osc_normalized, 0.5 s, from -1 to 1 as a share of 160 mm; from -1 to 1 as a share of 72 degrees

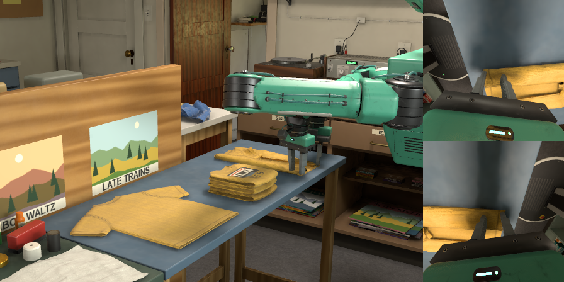R 446 -60 17, 0 8 -100, -96 -27 -2, 32. L 445 54 18, 1 -9 -100, 96 -27 4, 33. Base. Camera -327 1707 579, 54 -80 -25, -83 -56 1

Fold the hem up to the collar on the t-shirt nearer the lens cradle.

[0.026, 0.009, -0.005, 0.002, 0.004, 0.000, 0.60, 0.028, -0.009, -0.014, 0.000, 0.000, 0.000, 0.62, 0.000, 0.000, 0.000]
